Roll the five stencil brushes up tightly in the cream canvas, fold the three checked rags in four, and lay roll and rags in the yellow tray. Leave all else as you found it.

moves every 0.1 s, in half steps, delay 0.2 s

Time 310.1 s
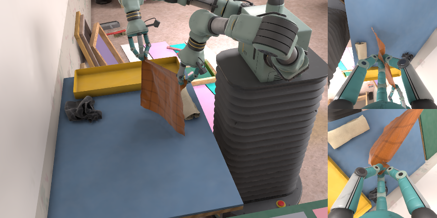C539 R468671552517587454428479434000t500493647i498508646m492501648e500633634 L507671504471595508438488423000t500509648i506496649m495495648e564600444

R533512518506498510500 L532506520495500497500e493484521
R518520505502498508500 L518514508494500499500
R498528495 L500520496
R484532484498500504500 L485526485496498503500
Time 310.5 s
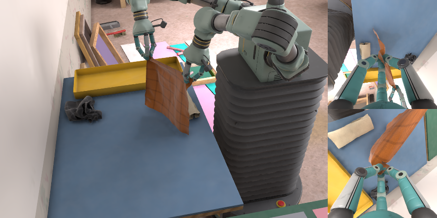C539 R473673555512590457430477432000t500493647i498508646m492501648e502632639 L512672507473596505438487423000t500509648i506496649m495495648e564597446

R479534480497500505500 L478528479498498504500
R478530479497502505500 L478528479497498505500
R477528480497502505500 L478524479497500505500
R477524480496502507500 L478524479494500506500
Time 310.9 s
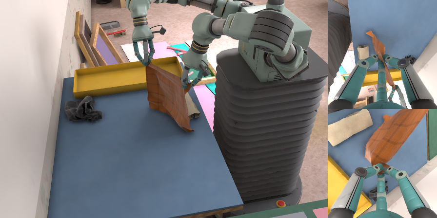C539 R470679553510589456431475432000t500493647i498508646m492501648e501635639 L509677505472596503439484423000t500509648i506496649m495495648e562598447

R475524479494502506500 L476524478494500506500
R475524479494502506500 L474526477494498506500
R473526478494502506500 L473524478496498507500e478532486
R475526479496500507500 L476524478496498507500e478534486
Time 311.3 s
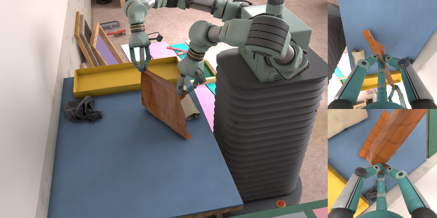C539 R465684549507588454431471434000t500493647i498508646m492500648e499639636 L504682501469595500439480423000t500509648i506496649m495495648e560601446

R476526478496500507500 L476526478496500507500e480532487
R476526478497502505500 L476526478494500506500e479532488
R475526479495502504500 L478526479495500504500e478538486
R477526480494502506500 L477526480495498504500e478538486
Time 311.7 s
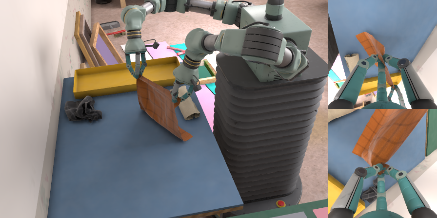C539 R460689544503587452432467435000t500493647i498508646m492500648e497643632 L499687497465594498440476423000t500509648i506496649m495495648e557605443

R477528480 L477526480497498505500e482530492
R477526480496502507500 L475528479496498507500e482524495
R475526479496502507500 L476526478496500507500e484530491
R477526480494502506500 L478528479494500506500e482540488
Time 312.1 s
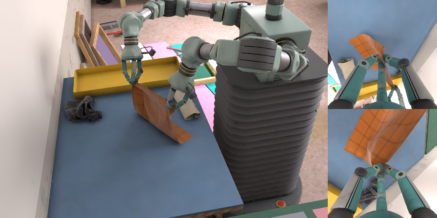C539 R455695540501586449432463437000t500493647i498508646m492500648e496647629 L494692493462593495442473424000t500509648i506496649m496495648e554611441

R477528480495502504500 L478526479495500504500
R477528480495502504500 L477528480495500504500
R477528480497500505500 L477526480497500505500
R476528482496500507500 L477528480496500507500e484536491
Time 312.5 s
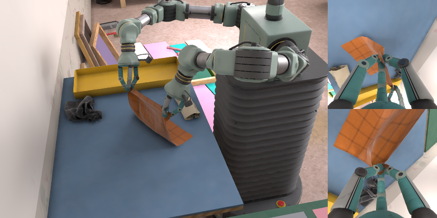C539 R451700537497585447433459438000t500493647i498508646m492500648e495651625 L490697489460591493443469424000t500509648i506496649m496495648e551617439

R478530481497502505500 L478528481496498507500e483544489
R478528481495502504500 L478530481e484540491
R478530481495502504500 L478528481497498505500e484534496
R481526485 L480526482495500504500
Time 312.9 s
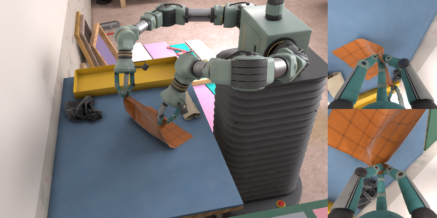C539 R446705533495584445433456440000t500493647i498508646m492500648e494655620 L485703485456590491444465425000t500509648i506496649m496495648e549622438

R484522487497502505500 L485522485495500504500
R489514492 L490516490
R492510493498500504500 L492510493498500504500
hold
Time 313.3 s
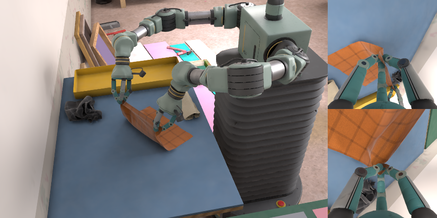C539 R442711529492582444434453441000t500493647i498508646m492500648e494659616 L481708482455588488445462425000t500509648i506496649m496495648e547627437

hold
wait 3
R506498506 L507498504
R509498509499500502500 L513500509
R515500515499498502500 L522500514
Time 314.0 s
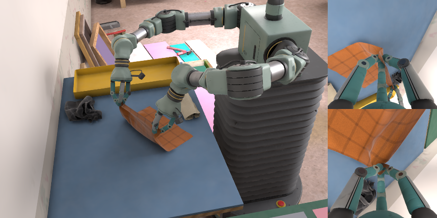C539 R441712529492582443435452441000t500493647i498508646m492500648e494661615 L480709481454588488446461426000t500509648i506496649m496495648e547629437

R522502519 L528502520
R527504522501496503500 L532502525
R529504525502498505500 L536506526
R532504529 L536506529
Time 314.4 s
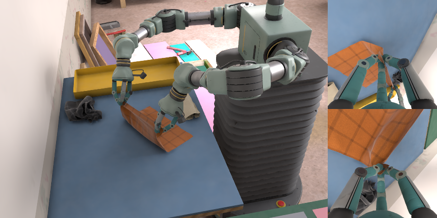C539 R443712530492581443435452441000t500493647i498508646m492500648e494661618 L483710483454588488446461426000t500509648i506496649m496495648e546629437

R534504530503500504500 L536508529
R536506531e508516536 L536506529e485498515
R536506526504500502500e510556531 L535508528
R534508530504500502500e516586529 L533508527
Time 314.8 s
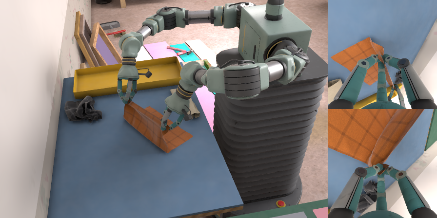C539 R448713535490582443437451440000t500493647i498508646m492500648e495661626 L489711488453588488446461426000t500509648i506496649m495495648e545629438

R531512531504502502500e516590520 L533512527
R529514530504502502500e519576520 L533516527
R530518528504502502500e518564517 L533520527
R530518528503500504500e518556517 L531522526
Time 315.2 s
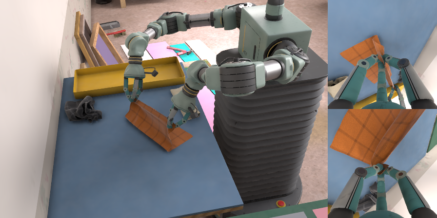C539 R453715539490583445438451439000t500493647i498508646m492500648e497673632 L494713492454588488446461426000t500509648i506496649m496495648e542629441

R529520525503500504500e518548517 L530524524
R529522523504500505500e520548513 L530526524
R527524522504502505500e519546511 L529528523498500499500
R525526521506502506500e520548509 L525532521496498498500
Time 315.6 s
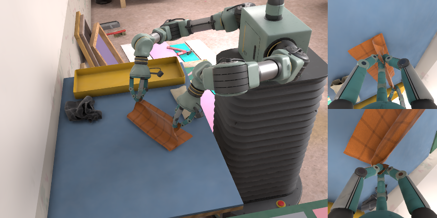C539 R459718544488583446438451439000t500493647i498508646m492500648e501684636 L499717497453588488446461426000t500508648i506496649m495495648e538631444

R523530520506502506500e521546507 L524534518
R523532517505502507500e522546505 L523534517496498500500
R523532517505502507500e522542505 L523536517496498500500
R520534513507502508500e520540504 L521538516494500499500
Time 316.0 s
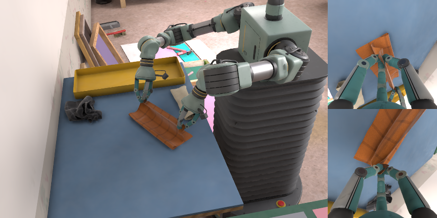C539 R463724548485585449438451438000t500493647i498508646m492500648e505692638 L504723501454588486446460426000t500508648i506496649m495495648e532635449

R518534512507502508500e520538502 L518540512495498497500
R514532508505502507500e519534499 L516536509494498499500
R512528507505502507500e517530498 L512532507
R509522505e514524496 L511524506
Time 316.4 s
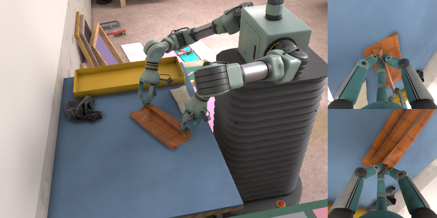C539 R467731551480585452440451437000t500493647i498508646m492500648e509699639 L507730504455588484446458427000t500508648i506496649m495495648e526640456

R507516504504502505500e510520494 L509518505498500499500
R505508503e506514494 L506512501
hold
hold
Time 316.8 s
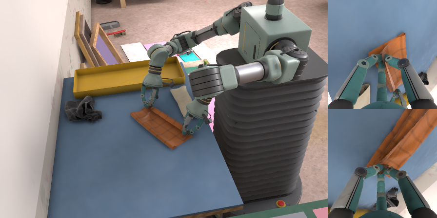C539 R468735552477586454441450437000t500493647i498508646m492500648e512704639 L509735505455587482446457427000t500509648i506496649m495495648e523644460

R501498498
hold
Ri485484486 Lt500480489
R502496501t500507495i493489492m515495490 L504496497t500490493i486509489m512509490
R504494502t500482501i518503501m490510499 L505494498t500516499i512494498m487495499
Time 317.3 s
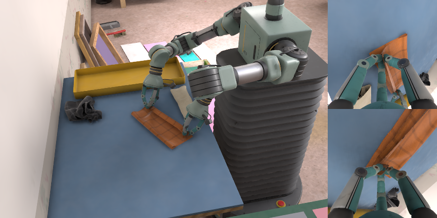C539 R469736552476586455440450437000t500493647i498508646m492500648e512705639 L509736505455588482446457427000t500509648i506496649m495495648e523645460

R505492503t500463500i535513502m474519499 L506492501t500531499i531483499m469484499
R507490504t500459500i539516502m469522499 L507492504t500536500i538479500m462480500
R510492503t500466499i532515500m472518499 L508492507t500528499
R512498507t500472499i518508499m485510499 L510492508t500514499i519488499
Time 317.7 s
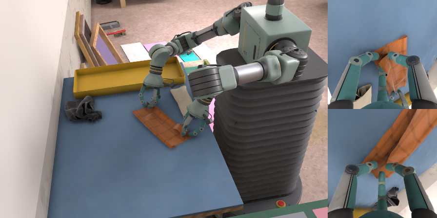C539 R469735553476586455441450437035t500473646i519514647m477512648e512705640 L509735505455588481446457427038t500530648i522487648m478487648e523644460

R512502507t500476499 L511494506i516489499m495497499
R514502508t500478500 L512494507i515490500
R514502508t500480501 L512494507i514492500
R513502509i501500500 L511494508i512493500
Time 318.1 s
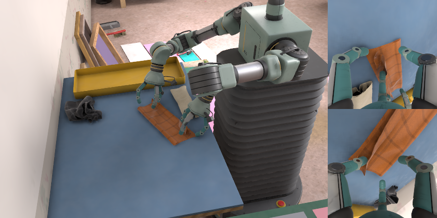C539 R470733554476586455441450437081t500453644i542525647m457525647e512704641 L511734507455587481446457427081t500550647i539477645m457476647e522643461

R513502509t500484501 L510494508i510493500
R512504507t500486501 L510496508i506494500
R511504504t500488501 L508496507
Rt500491501 Li501497501
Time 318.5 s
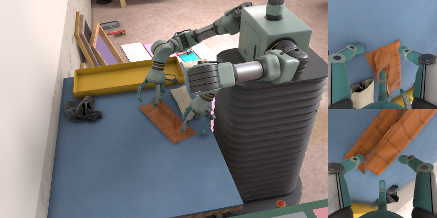C539 R471732555476586456440451437086t500446645i543525647m457525647e512703642 L512733508455587481446457427087t500550647i548474646m457475647e521643463

Rt500492500 L505498503i500498501
R507508499t500493500 Li498499501
Rt500494500 Li497499501
Rt500495500 Li496500501
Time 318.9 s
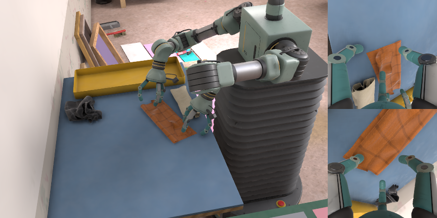C539 R472731556476586456440451437087t500445646i543525647m457525647e512703643 L513732508456588481446457427089t500550647i549472646m457475647e521643464

Rt500496500 Li496500500
Rt500496501 Li496501500
Rt500497501 L500498500i497502500
Rt500497501
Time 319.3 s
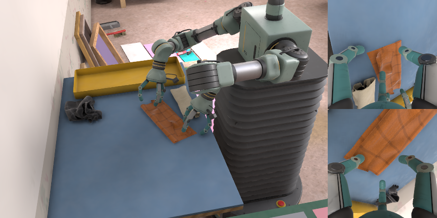C539 R472731556476586456440451437086t500446646i543525647m457525647e512703643 L513732509456588481446457427087t500550647i546472647m457475647e521643464

Rt500497500 L499498497i499502500
Rt500498500
hold
Rt500498500
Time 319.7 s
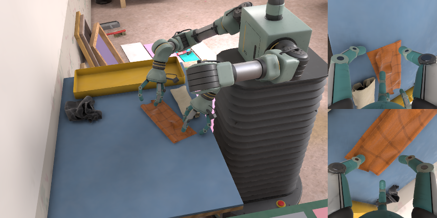C539 R472731556476586456440451436086t500447647i543525647m457525647e512703643 L513732509455588481446457427085t500550647i543474647m457475647e521643464

Rt500499500
hold
R504498497t500499501 L502492501
R506480497497498501500e500502496 L503474504
R508464498 L502458505
R510454499t500501500 L501456507
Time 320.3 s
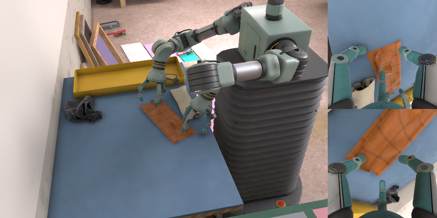C539 R472732556476586456440451436085t500449647i543525647m457525647e513703643 L513732508455588481446457427084t500550647i543475647m457475647e521643464

R509458500 L503472504
Rt500502499
R503488499
hold
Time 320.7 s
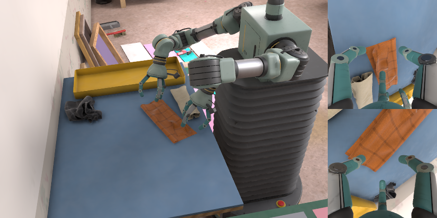C539 R474725556476586455441450437085t500449647i543525647m457525647e511701643 L513726509455587481446457427084t500550647i543475647m457475647e522638464

hold
hold
R503496499499500502500
hold
L504498502498500499500
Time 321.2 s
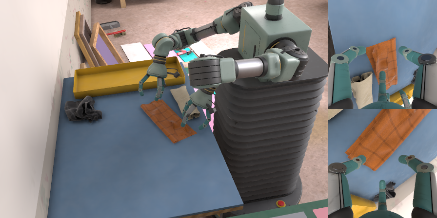C539 R474724556476586455441450437084t500450646i543525647m457525647e511700643 L513726509455588481446457427084t500550647i543475647m457475647e522637463

hold
hold
hold
R500498500504496502500t500507500i494496500m506496500 L499498497501502498500t500493500i495504500m506503500
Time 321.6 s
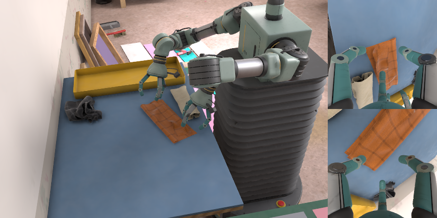C539 R474724556476586454441449437084t500450646i543525647m457525647e511701643 L513726509456588481446457428084t500550647i543475647m457475647e522637464

R497498501508490502500t500512500i490494500m510494500 L498498495500506496500t500488500i490506500m511506500
R495500502511482504500t500512500i490494500m510494500 L494498490499512490500t500488500i490506500e517488477
R493500501515476506500t500512500i490494500m510494500 L492498486496516486500t500488500i489506500m511506500
R490500501519472506500t500502500i498499500m501499500 L487498486497520485500t500498500i498501500m502501500
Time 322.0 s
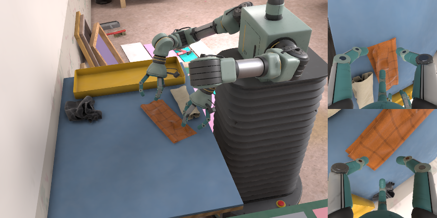C539 R473724556477587456444451433068t500458646i537521647m464521647e510700643 L512726509457588482444458429068t500542647i537479647m464479647e523637463

R487498502521468507500t500505499i493496498m507496498 L487498486497524485500t500494499i492504498m507504498
R487498502521466507500t500503500i497498500m503498500 L485498485498524483500t500496500i496502500m503502500
R487500502521466507500t500504500i496498500m504498500 L486498483496526482500t500496499i495503499m505503499
R487500502522466505500t500500501i500500501m500500501 L484498484496526482500t500491497i488507496m512507496
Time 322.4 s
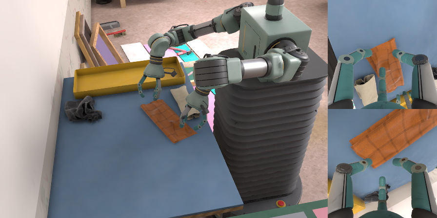C539 R471725557480590461457456421055t500465646i531518646m469518646e507694641 L510726507463591484433462436054t500535647i531482647m470483646e526634458

R486500504522464505500t500506499i492495498m508495498 L485498485498526483500t500499500i498501500m501501500
R486498504521464503500t500502500i498499500m502499500 L485498485500524484500t500494499i493504498m506503498
R486500504521464503500t500506498i493496498m507496498 L486498483501524482500t500503502i505498502m495497502
R487500502520464502500t500499501i502501501m498501501 L485498482501526482500
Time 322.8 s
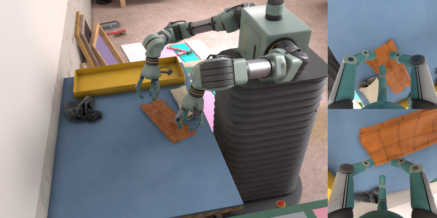C539 R468726557485594471480468407041t500471646i525514646m475514646e503687638 L507726504472595488418470451037t500528645i522487645m478487645e530632453

R486500504520464502500t500498501 L484498484500526484500i505497502
R486500504518464501500 L485500485501526485500m498499501e511512481
R486500504518462501500 L485500485501526485500e509518480
R487500502517462498500 L486500483501526485500e508512486
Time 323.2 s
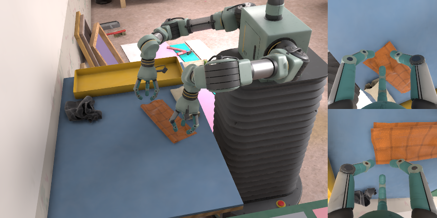C539 R466726558489597479499479402041t500471646i524514646m476514646e500681634 L505727501480598492410478462043t500529647i525486646m475485646e533631449

R487500502517462498500 L485498485501528485500
R487500502518462496500 L485498485503528486500
R486500504518462496500 L485498485504528484500
R486506504516462495500 L485506485506526485500
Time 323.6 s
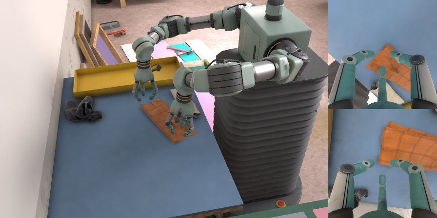C539 R463727559495599489525491404043t500470647i526515647m474515646e497675630 L502727498489599496403489480044t500530647i526485647m474485646e535633447

R488514505515464494500 L485514485505526487500
R492528502511474497500 L490528490503520490500
R496538503506484497500 L494536494501512494500e486540501
R499538502503492499500 L500536500e488546498
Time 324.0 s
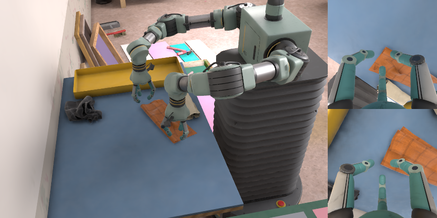C539 R461728560499600497544498410043t500470647i526515647m474515646e495670623 L499728496497600500400497494044t500530647i526485647m474485646e535634446

R501530503 L502528501e495538493
R502516501 L503516499
hold
hold
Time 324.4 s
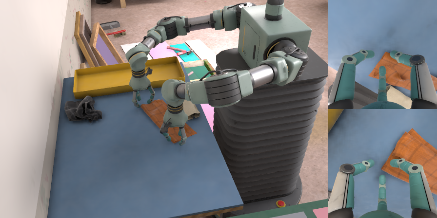C539 R460735560500600500551500414043t500470647i526515647m474515646e495672621 L498735495500600500400500499044t500530647i526485647m474485646e534640445

hold
hold
hold
L501498503
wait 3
R504500502 L502500501
R504504502 L502504501
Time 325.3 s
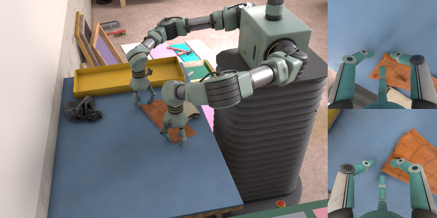C539 R460736560500600500551500414043t500470647i526515647m474515646e495673621 L498736495500600500400500499044t500530647i526485647m474485646e534642445

R502508501 L502506501
R502508501 L504506502
R502504501 L504504502
hold
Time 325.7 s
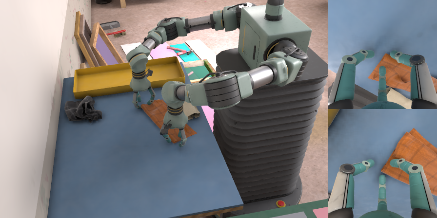C539 R460737560500600500551500414043t500470647i526515647m474515646e495674621 L498737495500600500400500499044t500530647i526485647m474485646e533642445

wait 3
R502498501 L502498501
R502500501 L502500501
R502502501 L502502501
R502504501 L502504501
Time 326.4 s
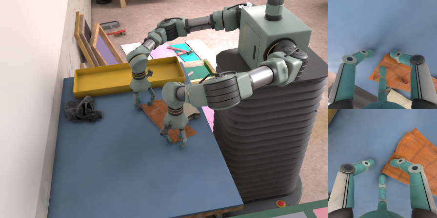C539 R460738560500600500551500414043t500470647i526515647m474515646e495674621 L498737495500600500400500499044t500530647i526485647m474485646e533643445

hold
hold
R502504501t500505500i497499501m503498500 Lt500495500i496502500m503502501
R504502502i497498501m504498500 L501502503i495503500
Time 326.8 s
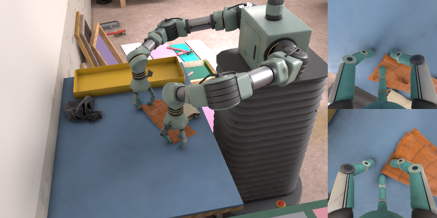C539 R460738560500600500551500414043t500470647i525514646m474515646e495675621 L498738495500600500400500499044t500530647i526485647m474485646e533643445

R508502502t500506500i497498501m504498500 L504502505t500495500m504502501
R508502502t500505500i496498500m504498500 L505502507t500495500i495503500m504502500
R508504502t500505500i496498500m504498500 L506502506t500495500i495503500m504503500
R508502502t500505500i496498500m504498500 L506502506t500495500i495503500m504502500
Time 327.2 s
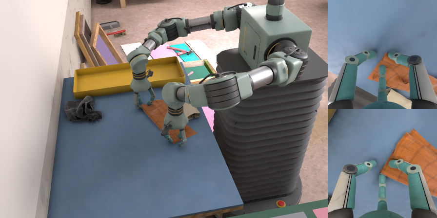C539 R461738560500600500551500414034t500476647i522513646m478513646e496675621 L499738496500600501400500499034t500524647i521488647m478487646e533643445

R511502501t500505500i497498501m504498500 L506502506t500495500i495503500m503502501
R511502501t500505500i497498501m504498500 L505502507t500495500i495503500m503502501
R511502501t500505500i497498501m504498500 L505502507t500495500i495503500m503502501
R510504503t500505500i497498501m504498500 L505502507t500495500i495503500m503502501
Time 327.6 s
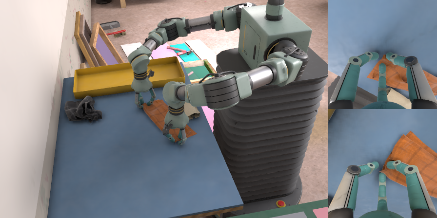C539 R462738560500600500551500414022t500482647i517510646m483510647e496675622 L499738497500600500400500499021t500518647i516491647m483490646e533643446

R510504503t500505500i497498501m504497500 L508504507t500495500i495503500m504503500
R511504501t500505500i497498501m504497500 L508502507t500495500i495503500
R511502501t500505500i497498501m505498500 L506502506t500494500i495503500m503503501
R511504501t500505500i497498501m505498500 L505504507t500494499i494503499m503502500
